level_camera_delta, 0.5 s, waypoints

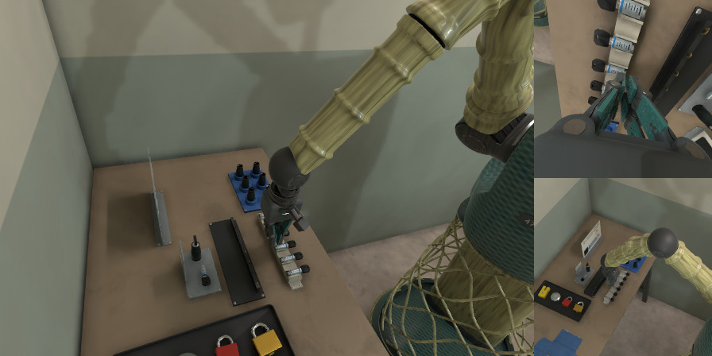R 70 613 562, -4 99 13, -94 1 -34, 6. Base. Camera 676, 5 61 79, 100 -9 0

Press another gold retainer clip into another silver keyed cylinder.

R498509500500500500502
